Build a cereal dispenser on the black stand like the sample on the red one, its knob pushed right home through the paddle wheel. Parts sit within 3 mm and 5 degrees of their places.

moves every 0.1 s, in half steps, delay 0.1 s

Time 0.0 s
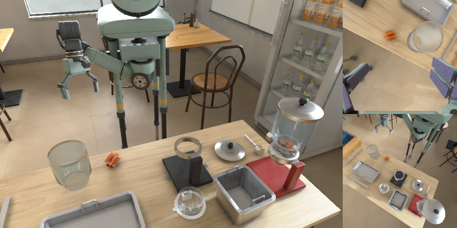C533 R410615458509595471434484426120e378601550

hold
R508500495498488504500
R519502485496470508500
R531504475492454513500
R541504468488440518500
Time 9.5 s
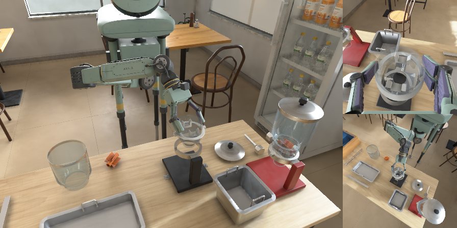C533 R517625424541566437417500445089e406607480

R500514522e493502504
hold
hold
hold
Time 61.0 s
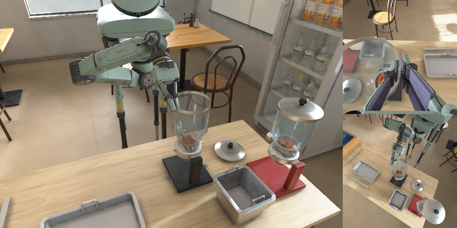C533 R501605422528568432407500462005e405602483

R502528499
R502530499
hold
hold
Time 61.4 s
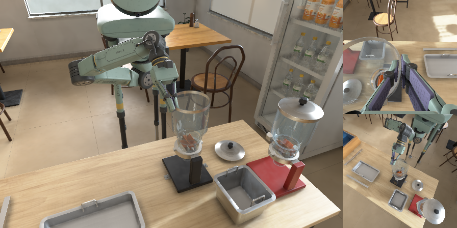C533 R501605423528567431407500462005e404603483

R505514497
R505496497
R502478499
R494460499e513492494
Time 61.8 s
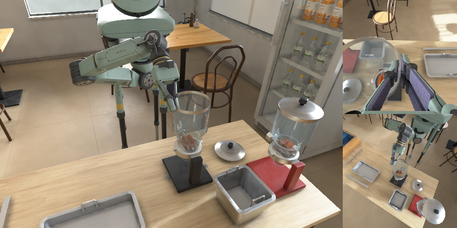C533 R502604422527569433408499462005e406602482

R482452498e509506489
R467456493
R453474490
R441492491
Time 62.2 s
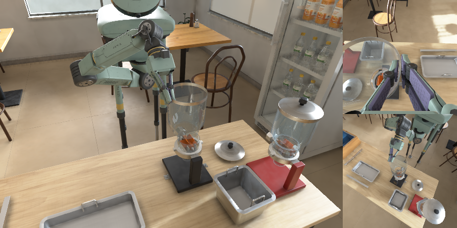C533 R496595421528569433408500462005e407602481

R432514487
R428526485
R436518487e463532524
R454504492
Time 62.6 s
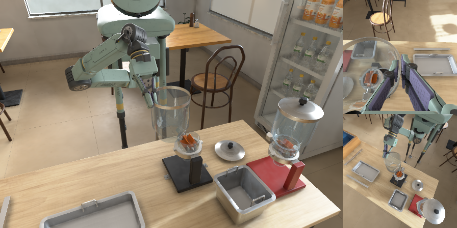C533 R481598418528568432408500462005e398610485

R477498498
hold
hold
hold
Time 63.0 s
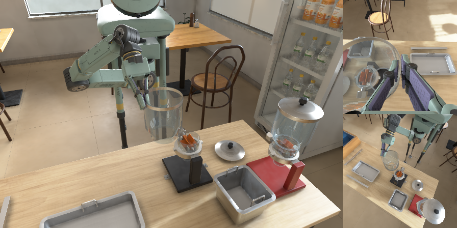C533 R477598417527568432408500462005e395612488

R500498500
R503500501
R519502504
R542502509
R561504513
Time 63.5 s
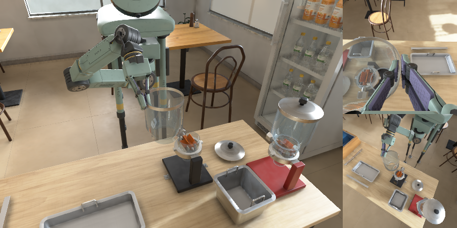C533 R479599418528568433408500462005e396611487

R575506515e535472477
R575506515
R566506514
R550508510
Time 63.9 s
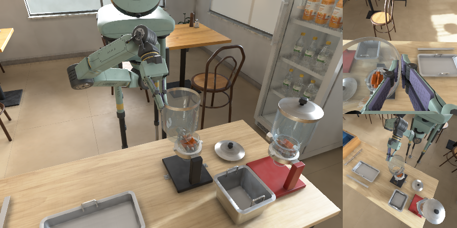C533 R494600421527569432407499462005e403606482

R530512506
R515514505
R504518502
R500518500
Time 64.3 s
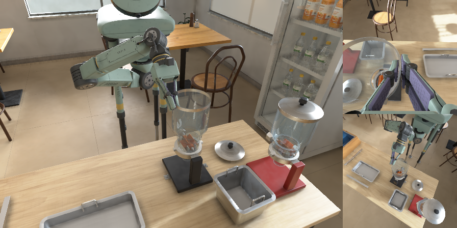C533 R502603422527568432407499462005e408605479

R500518500
R500522500
R500528500e492508503
R502530499
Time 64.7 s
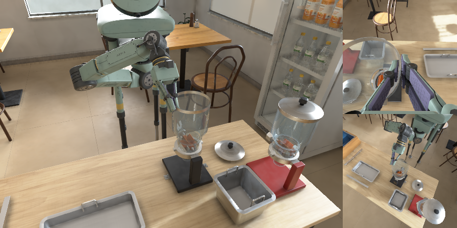C533 R501605423528567432407500462005e406607479

hold
R504530495
hold
R504528495
R504520495
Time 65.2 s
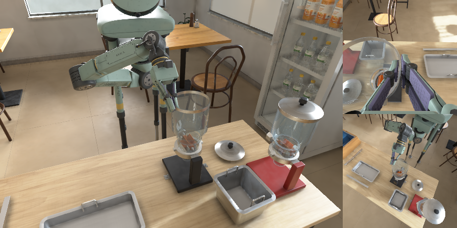C533 R501605423528567431408500462005e406607480

R505512497
R503502498
R502496499
R499494498
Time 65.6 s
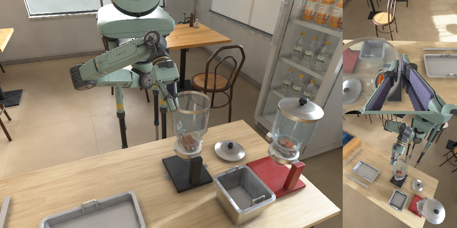C533 R501605422528568432407499462005e407606480

R497494499
hold
hold
hold
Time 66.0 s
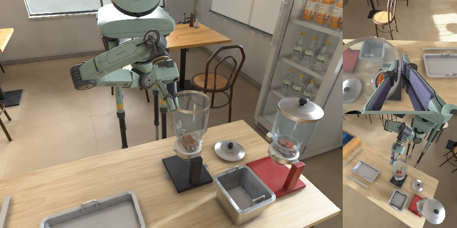C533 R501604422527569433408499462005e407606479

R500500500
R500506500
R500510500
R498510501
R498508501
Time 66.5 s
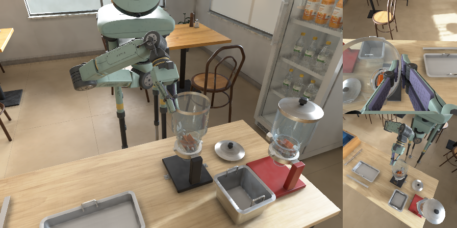C533 R501606422527568432408499462005e407606479

R500508500
R501508502
R501508502
R500508500
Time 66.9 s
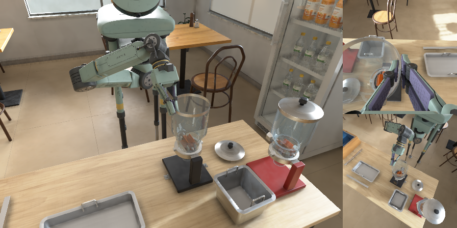C533 R501608422527568432408499462005e406608479

hold
R500502500
hold
hold
R500500500
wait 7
R500500500500500500520
hold
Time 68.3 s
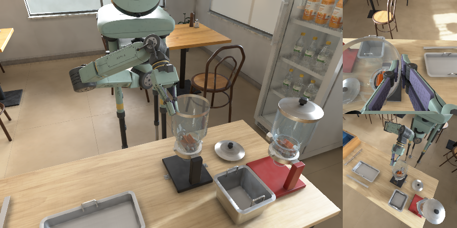C533 R501608422528568432408500462005e406608479

hold
hold
hold
hold
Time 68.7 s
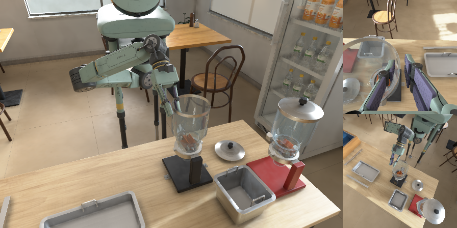C533 R501608422527568432407500462024e406608479

hold
hold
R500476500
R501450502500500500524
R503436508
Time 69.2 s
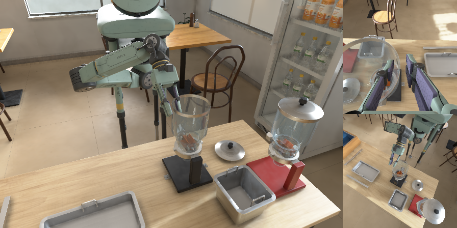C533 R501606422528568432407500462026e406607479

R504440514
R510454537500498500500e511466509
R518468560500494500500e506470513
R527478578498492501500
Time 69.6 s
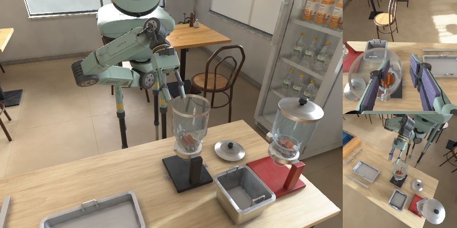C533 R502594426528569433408500461048e410600480

R538484590500492500500
R554496589502490499500
R567506583500490500500e536468496
R575516570501490502500e546468489
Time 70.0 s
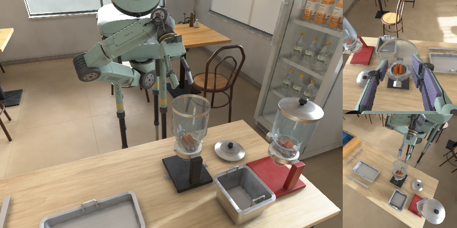C533 R510590445533568434411500455050e413595481

R582524563503490501500e566488466
R586536554502490499500e571500458
R581550543500490500500e571510458
R572562534500490500500e567526456
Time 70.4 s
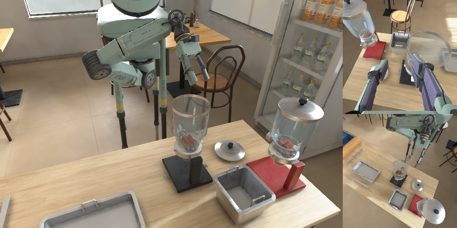C533 R528596459537569437414500449050e426590475

R566574524502490499500
R560586515501490497500
R554590510501490497500
R548596504502490499500e541560461
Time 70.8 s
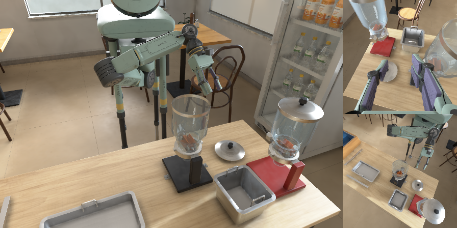C533 R543611465541568440418500443050e438596468

R543598500500490500500e539570460
R541600497500490500500
R536596496502492499500
R536598496502490499500
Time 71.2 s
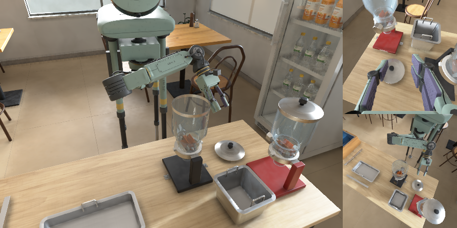C533 R553633466545569443422500438050e446608461

R536598493500490500500
R533596492499490498500
R532594494499492498500
R526578492500494500500
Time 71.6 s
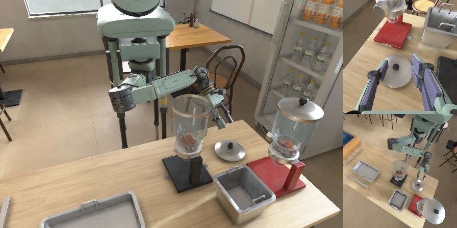C533 R561655465550569447427500432050e450620457

R520560494500494500500
R514540496502496499500
R508526497502496499500
R503512498500498500500
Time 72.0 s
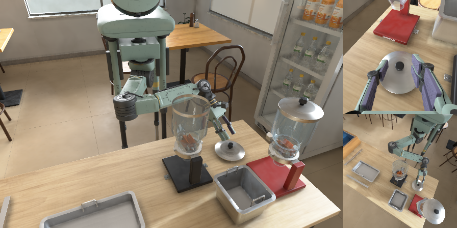C533 R566669464552569449429501429050e453628456

hold
hold
R507512493500500500492
R513526487
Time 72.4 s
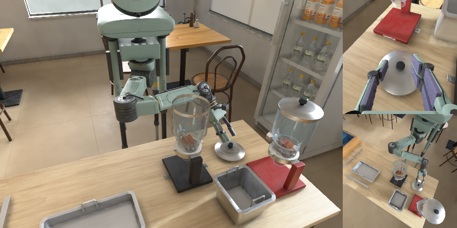C533 R567670464552569449430501429050e453628455

R511532488e503510498
R507530493
R505526497
R502524499
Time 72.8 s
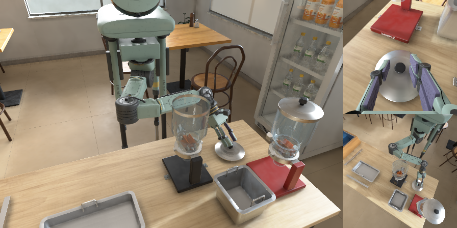C533 R569677461552569449430501429042e455631455

R502514499
R500504500
hold
hold
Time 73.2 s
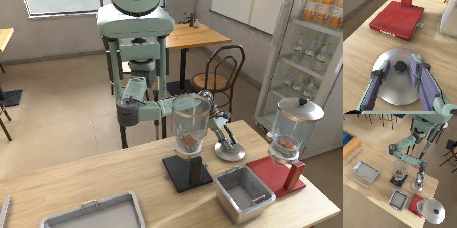C533 R569680461552569449430501429042e455633455

R500500500500500500460
R500500500500500500460
R500500500500500500460
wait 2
R500500500500500500460
hold
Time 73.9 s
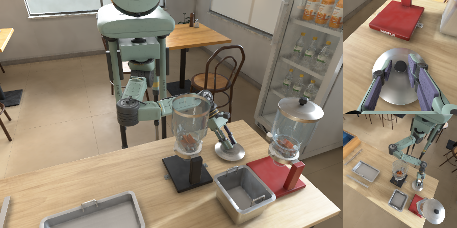C533 R569680461552569449430501429031e455633455

hold
hold
hold
hold
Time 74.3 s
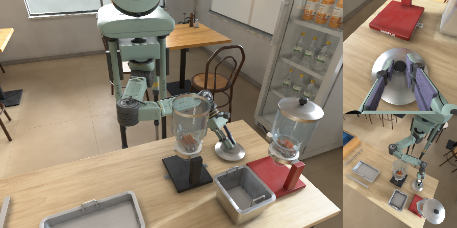C533 R569680461552569449430501428025e455633455

hold
R500472500
R499444498
R496426498
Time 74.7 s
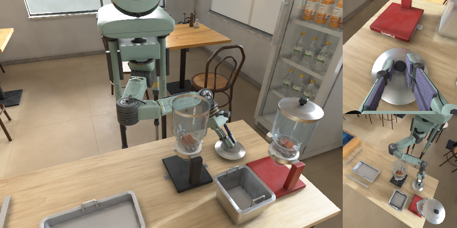C533 R569676461552569450430501428024e455632455

R493418497500502500500
R488408496500506500500
R482400495500508500500
R480394494499506498500
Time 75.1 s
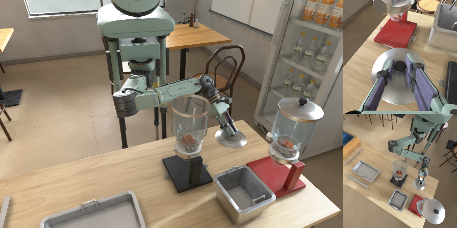C533 R567657460551569448428501431024e453622456

R477396494499506498500
R476398492500508500500e487446516
R476396492500508500500e488446518
R475394490500508500500e488450518
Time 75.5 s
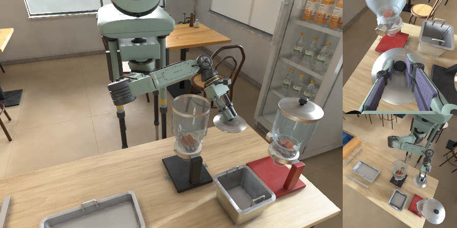C533 R562634459548569446425501434024e450611459

R472396490500508500500e490454518
R473398492498508501500e493456519
R473396492497508499500e494456520
R470398491499506498500e493458522
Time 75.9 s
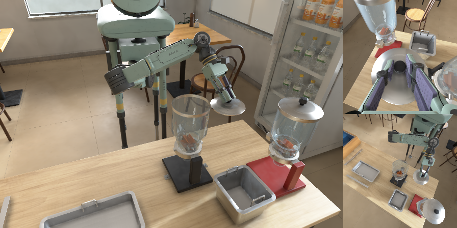C533 R556611457545569443421501439024e448601463

R467400490500506500500e493458522
R466406489500508500500e494460523
R466418489500508500500e493466522
R466442489
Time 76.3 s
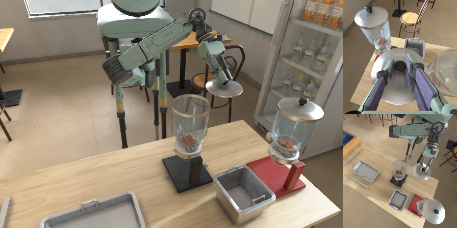C533 R549590455542569441418501443024e447592468

R467468490499504498500
R467496490
R470510491
R482510495500502500500
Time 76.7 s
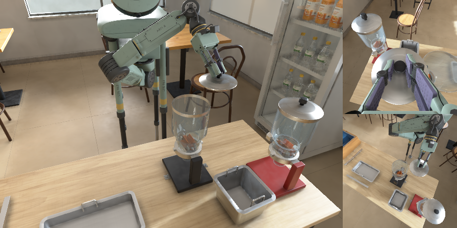C533 R541585453541569440417502445024e443590470

R494504499
hold
R500500500
R498500497
